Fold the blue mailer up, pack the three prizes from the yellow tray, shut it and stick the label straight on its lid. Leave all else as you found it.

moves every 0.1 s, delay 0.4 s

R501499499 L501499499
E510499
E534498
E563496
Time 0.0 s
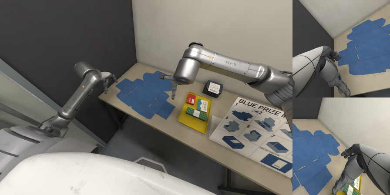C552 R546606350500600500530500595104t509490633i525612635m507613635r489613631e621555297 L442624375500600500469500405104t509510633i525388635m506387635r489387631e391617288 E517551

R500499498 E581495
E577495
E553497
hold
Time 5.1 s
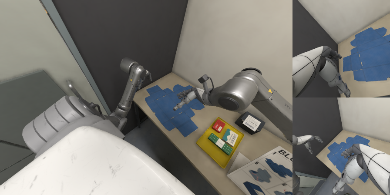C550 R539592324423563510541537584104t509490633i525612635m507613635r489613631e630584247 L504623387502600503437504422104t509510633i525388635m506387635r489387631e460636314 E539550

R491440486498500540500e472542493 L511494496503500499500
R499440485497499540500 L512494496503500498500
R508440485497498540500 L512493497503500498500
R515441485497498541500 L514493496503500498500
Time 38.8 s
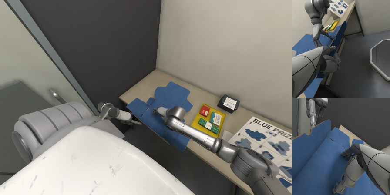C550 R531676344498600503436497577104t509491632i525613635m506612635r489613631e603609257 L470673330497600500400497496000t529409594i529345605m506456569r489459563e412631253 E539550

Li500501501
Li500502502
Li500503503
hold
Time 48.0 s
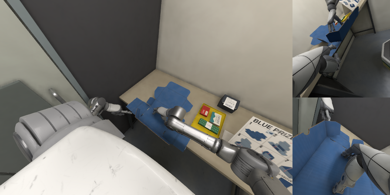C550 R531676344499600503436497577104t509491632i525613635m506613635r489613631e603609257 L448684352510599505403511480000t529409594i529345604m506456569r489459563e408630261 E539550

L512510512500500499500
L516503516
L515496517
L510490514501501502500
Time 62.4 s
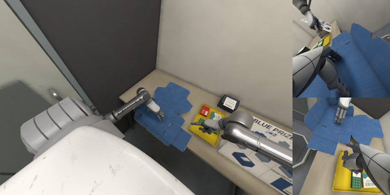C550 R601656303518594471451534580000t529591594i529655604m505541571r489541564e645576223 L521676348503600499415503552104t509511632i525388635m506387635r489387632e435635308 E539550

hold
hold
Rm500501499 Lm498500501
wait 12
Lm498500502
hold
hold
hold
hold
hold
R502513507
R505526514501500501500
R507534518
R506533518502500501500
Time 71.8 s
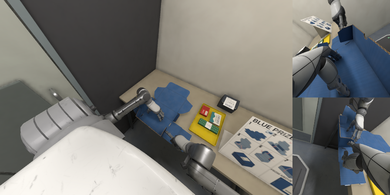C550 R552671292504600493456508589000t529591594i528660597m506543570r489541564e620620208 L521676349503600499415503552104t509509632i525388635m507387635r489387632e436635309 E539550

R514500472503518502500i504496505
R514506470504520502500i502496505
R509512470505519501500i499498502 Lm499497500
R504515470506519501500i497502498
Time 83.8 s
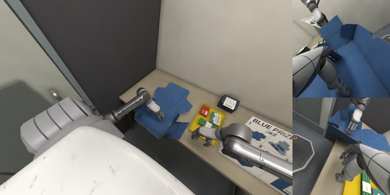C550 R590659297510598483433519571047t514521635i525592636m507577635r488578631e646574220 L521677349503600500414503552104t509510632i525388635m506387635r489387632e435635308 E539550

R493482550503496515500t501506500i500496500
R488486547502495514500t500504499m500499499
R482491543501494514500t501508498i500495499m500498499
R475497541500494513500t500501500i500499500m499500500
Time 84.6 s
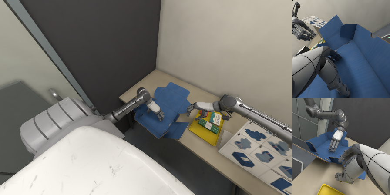C550 R581647335474596487422487561034t515526633i525576635m506576635r488578631e634578247 L521677348503600500414503552104t509509632i525388635m506387635r489387632e435635308 E539550

hold
hold
hold
hold
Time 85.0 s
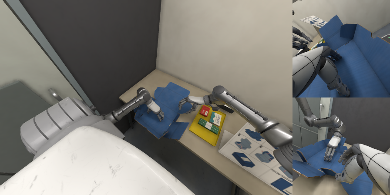C550 R572648345464592483420479556038t514523634i525577636m506577636r488578631e622583260 L521676348503600499414503552104t509509633i525388635m507387635r489387632e435635308 E539550

Lm499499501
hold
hold
R501500499
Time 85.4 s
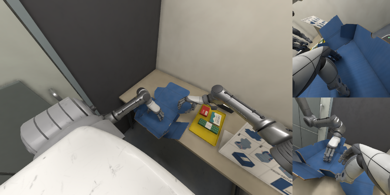C550 R572648345464592484420479557038t514523634i525577636m506577636r488578631e622583260 L521676348503600499414503552104t509509632i525388635m507387636r489387632e435635308 E539550

hold
Lm499499500
hold
hold
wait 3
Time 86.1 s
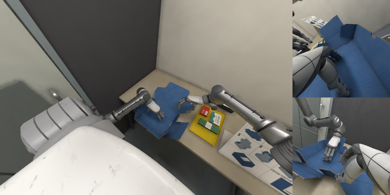C550 R572648345464592484420479557038t514523634i525577636m506577636r488578631e622583260 L521676348503600500414503552104t509509632i525388635m506387635r489387632e435635308 E539550

hold
Lm500500502
hold
hold
hold
hold
hold
hold
hold
Lm499500501
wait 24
Lm500501502
hold
hold
hold
hold
hold
Lm499501501
hold
hold
hold
hold
hold
hold
hold
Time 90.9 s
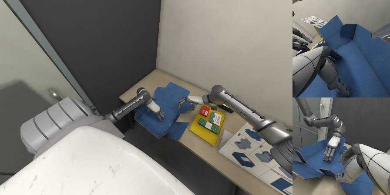C550 R572648345464592484420479557038t514523634i525577636m506577636r488578631e622583260 L521676348503600500414503552104t509509632i525388635m507387635r489387632e435635308 E539550

hold
hold
hold
hold
hold
Lm500500501
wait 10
R499510496501499502500 Lm499501501
R497520492501498503500
R494528491501498503500
R491527493
R490523495
R492517496
R496509498
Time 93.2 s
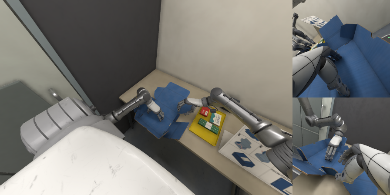C550 R570655343461591484420476555038t514523634i525577636m506577636r488578631e620588258 L521677348503600500414503552104t509510632i525388635m506387635r489387632e435635308 E539550

hold
hold
hold
hold
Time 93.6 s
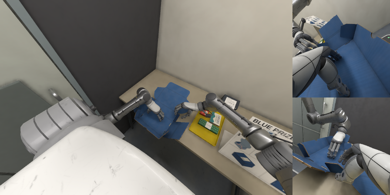C550 R567663342461591484420475555038t514523634i525577636m506577636r488578631e617593258 L521677348503600500414503552104t509510632i525388635m506387635r489387632e435635308 E539550

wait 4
Lm500501502
hold
hold
hold
Rt500502500i500498500m500498500r500499500
Rt501505500i500494500m500494500r500495500
Rt501505500
Rt501505500i500494500m500494500r500495500
Rt501504500i500494500m500494500r500495500
Rt501504500i500494500m500494500r500495500
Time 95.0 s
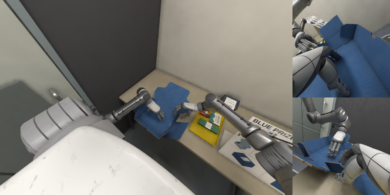C550 R567663342461591484420475555036t514524634i525576636m506577636r488577631e617593258 L521676348503600499414503552104t509509632i525388635m507387635r489387632e435635308 E539550

Rt501504500i500494500m500494500r500495500
Rt501504500i500494500m500494500r500495500
Rt501504500i500494500m500494500r500495500
Rt501504500i500494499m500494499r500495500
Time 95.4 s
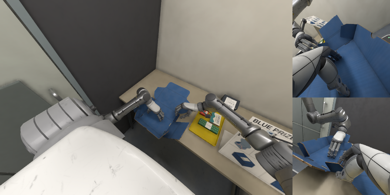C550 R567663342461591484420475555022t515530634i525568636m506568636r488571631e617593258 L521676348503600499414503552104t509509632i525388635m507387635r489387632e435635308 E539550

Rt501504500i500493499m500494499r500495500 Lm499500501
Rt501504500i500495500m500495500r500495500
Rt501504500m500496500r500495500
Rm500500499r500495500
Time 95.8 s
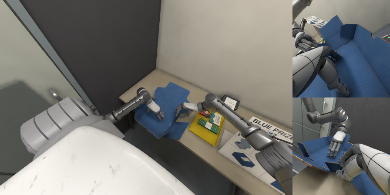C550 R567663342461591484420475555010t516535634i525561636m506561636r488564631e617593258 L521676348503600499414503552104t509509632i525388635m507387635r489387632e435635308 E539550

Rt501509497i499495498m500497498r500493500
Rt502519492i498490495m499494496r500494500
Rt503527488i496485493m499491496r500494498
Rt503526489
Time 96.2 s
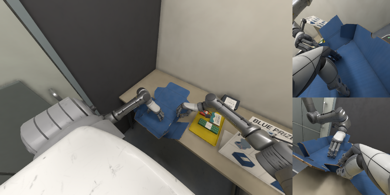C550 R567663342461591484420475555002t516538635i525555636m507557636r488558631e617593258 L521676348503600499414503552104t509509632i525388635m506387635r489387632e435635308 E539550

Rt502525489m500491496r501494497
Rt502525489i500485493r501495498
Rt502525489 Lm500501501
Rt502525489
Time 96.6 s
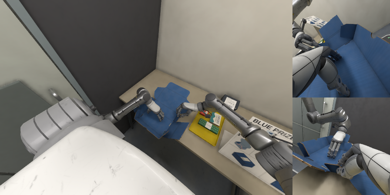C550 R567663342461591484420475554000t517541633i523554635m506556635r488554632e617593258 L521676348503600499415503552104t509509632i525388635m506387635r489387632e435635308 E539550

Rt502526489i497488494
Rt502526489
Rt502526489
Rt502526489i495489495
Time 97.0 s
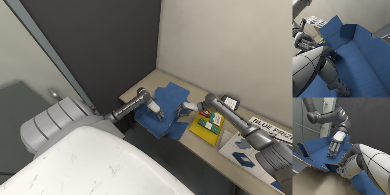C550 R567663342461591485420475554000t517540634i526553635m507556635r489554632e617593258 L521676348503600500414503552104t509509632i525388635m507387635r489387632e435635308 E539550

Rt502526489
Rt502526489
Rt502525489i497487494
Rt502525489
Rt502525489
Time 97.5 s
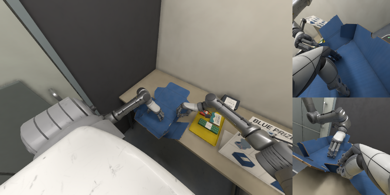C550 R567662342461591485420475554000t517541634i525554635m507556635r489554632e617593258 L521677348503600500414503552104t509509632i525388635m507387635r489387632e435635308 E539550

Rt502525489
R496498495501500495500t502525489r500494497 Lm499501502
R489494489503499488500t502525489e518482495
R483493484506499483500t502525489e524473493
R481495481507500482500t501525489r500495498
R481498480507501482500t501526489r500496498
R480502479507502482500t501526489r500497499
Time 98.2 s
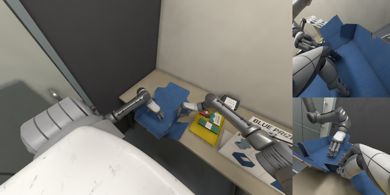C550 R566662341465593486419478554000t517541634i525554635m507556635r489554632e620590257 L521676348503600499414503552104t509509632i525388635m507387635r489387632e435635308 E539550

R479506478508503483500t501526489e505494497
R478509476508503483500t501526488r501498499e500518490 Lm497502501
R480514477508504484500t501526488i497488494r501499500
R482518480509505485500t503527489i497487494m499494497 L499508499
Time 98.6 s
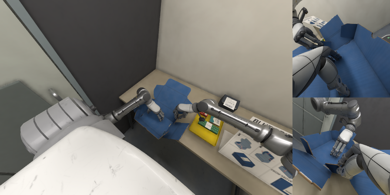C550 R561660336491600497415494553000t517540634i525554635m507555635r488553630e628578256 L521676348503600499415503552104t509509632i525388635m508387635r489387632e435635308 E539550

R488513487507504489500t503527489r500496498 L499498499m497502501
R494509492503502495500t503526489r500495498 L498483498e500499502
Rt503527489 L499463498500498501500e499496506
Rt503527489 L498447496t500502500m501499499e499493511
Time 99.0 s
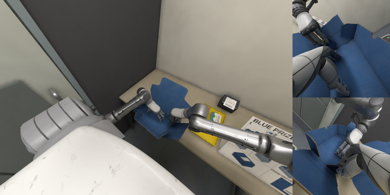C550 R554662329515598510417507556000t517540634i524553635m507554634r489555631e626588252 L521676348503600500415503552104t509509632i525388635m507387635r489387632e436635309 E539550

Rt503527489 L495444497499497500500t499504500m502499499
Rt503527489 L491447499498494499500
Rt503527488m500495498 L484452503496490498500
Rt503527488r500496498 L476457506494486497500e486494501
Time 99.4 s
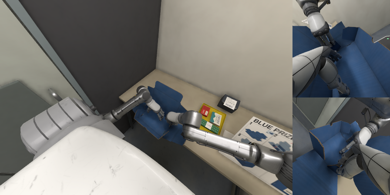C550 R551664327523596515419510558000t517540634i526553635m506554634r489554631e624592249 L521667347502600499414502551102t509506633i525388635m505389636r489387632e434634310 E539550

Rt503527488 L472466509493484496500e484497494
Rt503527489 L472474510493483496500e483499489
Rt503527489 L472481511494482496500e484499486
Rt503527489 L473487512494482495500
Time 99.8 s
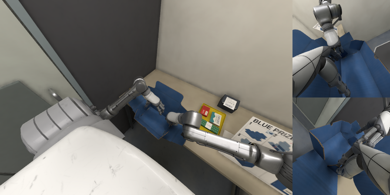C550 R551664327522596515419510558000t517540634i526553635m506554634r489554631e624592250 L516646348504600497409505542104t509510633i525388635m506388635r489387632e430631312 E539550

Rt503527489 L475492512494482495500
R501504498t503527488 L476496512494482495500
Rt503527488 L476499513495482495500
Rt504527488 L476502513495482495500
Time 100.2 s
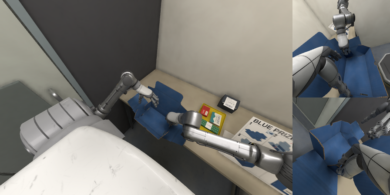C550 R551664327522596515419510558000t517540634i526553635m507554634r489554630e625592249 L505636352513599490403514518104t509510633i525388635m506388635r489387632e423631306 E539550

Rt504527488 L477503513495482495500e499507478
Rt504527488 L478504513495482494500
Rt504527488 L478504513495482494500
Rt504527489 L478504513495481495500
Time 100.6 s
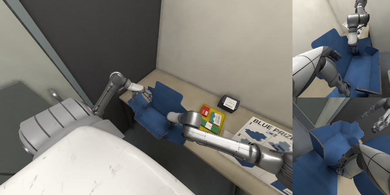C550 R551664327522596515419510558000t517540634i526553635m507554634r489554630e625592250 L495635358524596486403523491104t509510633i525388635m506388635r489387632e419632298 E539550

Rt504527489 L477504512495481495500
Rt504527489 L478504512495482495500
Rt504527488m499496498 L478504512495482495500
Rt504527488 L478504512495482495500e508507486
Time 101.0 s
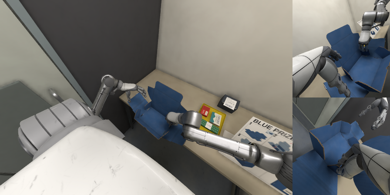C550 R551664327522596515419510558000t517540634i526553635m507554634r489554630e625592250 L487636364535593486411529465104t509510633i525388635m506388635r489387632e419634289 E539550

Rt504527489r500495498 L478504512496482495500
Rt504527489 L479504512496483495500
Rt504527489 L485502508497488496500
Rt504527489
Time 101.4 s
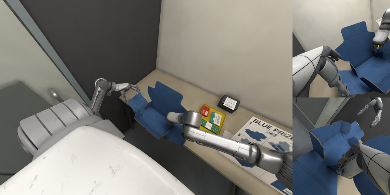C550 R551664327522596515419510558000t517540634i526553635m506554634r489554630e625592250 L478638369545588490426531441104t509510633i525388635m506388635r489387632e420637282 E539550

Rt504527489 L499499500500498500500
Rt504527489i496486494
Rt504527489m500496499r500495497
Rt504527488i494486493
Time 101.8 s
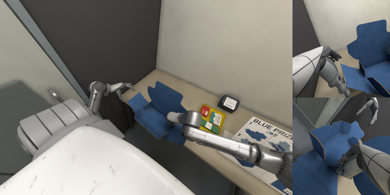C550 R551664327522596515419510558000t517540634i526553635m506554634r489554630e625592250 L471639374553585495441532426104t509510633i525388635m506388635r489387632e422638279 E539550

hold
hold
hold
Lt500502499i500496499m500499500
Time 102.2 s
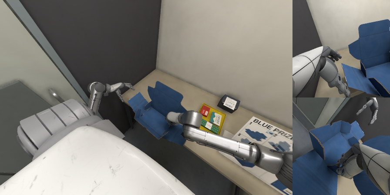C550 R551664327522596514419510558000t517539634i529552635m506554634r489553630e625592250 L471639374553585495442532425104t509510633i525388635m506388635r489387632e423638278 E539550

Rt505528488i492486492r500496498 Lt499510496i500487494m500492496r500496498
Lt498520489i500474484m500486491r500489493
Lt497524485i500476480m500478484r500479486
Lt498519487i500483484m500480484r500475480
Li500492490
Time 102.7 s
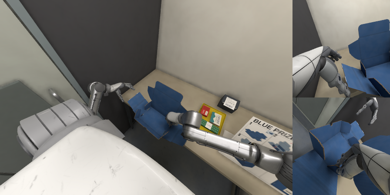C550 R551664327522596514419510558000t517539634i528552634m506554634r488554630e625592250 L471639374553585495442532425104t509511633i525385634m506387635r489387632e423638278 E539550

Li500497496m500491492
Lr500496496
Lt500503496
Lt500501498
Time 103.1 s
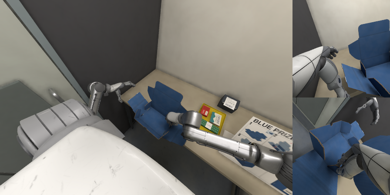C550 R551664327522596514419510558000t517540634i527553634m506554634r488554630e625592250 L471639374553585495442532425104t508521626i525359615m507364618r488363615e423638278 E539550

L500500498
L501510496497499497500t500501499
L501523493492498493500
L502535490488497489500e514506486
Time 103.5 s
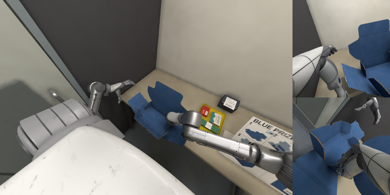C550 R551664327522596514419510558000t517540634i527553634m506554634r488554630e625592250 L471639374553585495442532425104t506539616i525358612m507357613r488357608e423638278 E539550

Ri494484492 L501540488487496487500e516507485
L502543487487496486500e516506486
L502544487487496486500e508503488
Ri496485492 L502540488487497488500e497499491
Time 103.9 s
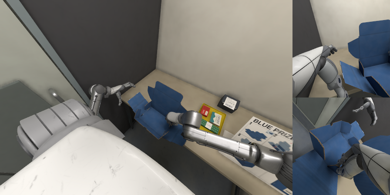C550 R551664327522596514419510558000t517540634i527553634m506554634r488554630e625592250 L471647372560579489446529421104t506539615i525358612m507357612r488357608e425639275 E539550

L502535489489497490500e496499495
L502522491492497493500e498499495
Ri492483491 L505508492495498495500e497499494
L509493489499499499500e491496490
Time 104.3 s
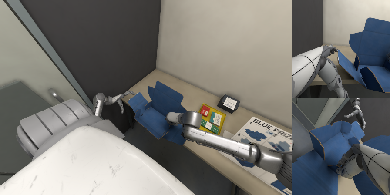C550 R551664327522596514419510558000t517540634i525553634m506554634r488554630e625592250 L473664367575563479456523413104t506539615i525358612m507357612r488357608e428641270 E539550

L514482486502500501500e488495484
Ri494484492 L519477483505499501500e486493479
L523478481506499501500e487493478
L525481478506499502500e488492477
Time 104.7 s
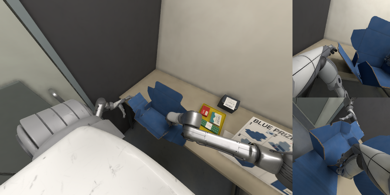C550 R551664327522596514419510558000t517540634i526553634m506554634r488554630e625592250 L475669363580555476460519410104t506539615i525358612m507357612r488357608e427640266 E539550

L526485477506499503500e492493477
L527488476508498506500e492492476
L528490475510498509500e492491476
L527493475511498512500e496493478
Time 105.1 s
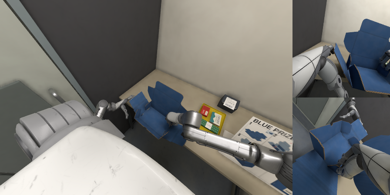C550 R551664327522596514419510558000t517540634i526553634m506554634r488554630e625592250 L483661356579559481460524412104t506539615i525357612m507357612r488357608e421637257 E539550

L524497478510499514500e503497481
L516498485507500510500e505499488
L507499493503500505500i500501500e503500496
L501500498
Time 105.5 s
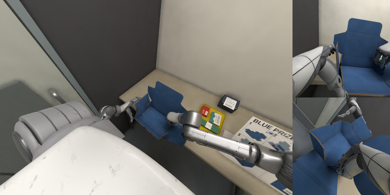C550 R551664327522596514419510558000t517540634i526553634m506554634r488554630e625592250 L494658347571570491459531414104t506539615i525357612m507357612r488357608e418634247 E539550

hold
hold
hold
L500498502502501500500t500499500i501503503m500503502r500502503e494498505
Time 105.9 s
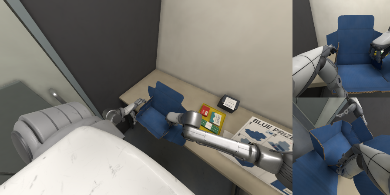C550 R551664327522596514419510558000t517540634i526553634m506554634r488553630e625592250 L497658343564577496457532415104t506539615i524357611m507357612r488357608e420634244 E539550

L500497504504502499500t500496503i501507507m500506506r500506506e487496509
L500496505505502499500t501492506i501509510m500509509r500509509e484495510
L500497505506502499500t501491509i501511511m500511510r500511509e485495510
L500497505506501499500t501488509i501512510m500511509r500511509e488495509
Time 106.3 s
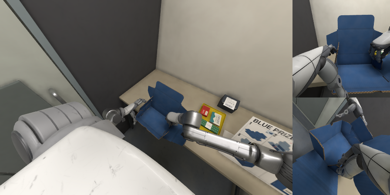C550 R551664327522596514419510558000t517540634i526553634m506554634r488553630e625592250 L497658344564577497457532416104t506539615i524358611m507358613r488357609e419633245 E539550

L500497505506501499500t501489506i501513509m500512508r500511508e491497507
L501497505506501499500t500498502i501513509m500511508r500511508e493498507
L502498504506502498500t500505496i501513508m500511507r500511507e494498506
L502498503506502498500i501514507m500511506r500511507e494497506
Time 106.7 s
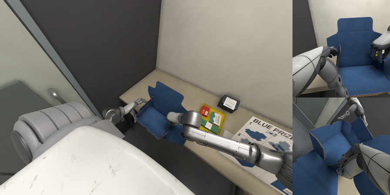C550 R551664327522596514419510558000t517540634i526553635m506554634r488553630e625592250 L497656346565576501456539419104t506530623i524368623m507370624r489369620e413631248 E539550

L501498503506502498500i501510505m500505503r500505503
L501499503505501498500i502508504m500505502r500505502
L502499503505501498500t500493504m500500499r500504501
L503499503506501498500t500493504i501504501m500500499
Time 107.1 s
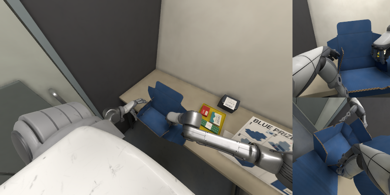C550 R551664327522596514419510558000t517540634i526553635m506554634r488553630e625592250 L497656349567574506456547424104t506531622i523381632m506384633r489383629e411630250 E539550

L503499502506502498500t499493506i501504501m500500499r500504500
Lt499496504m500501501
Lt499498502
Lt499499500r500497500
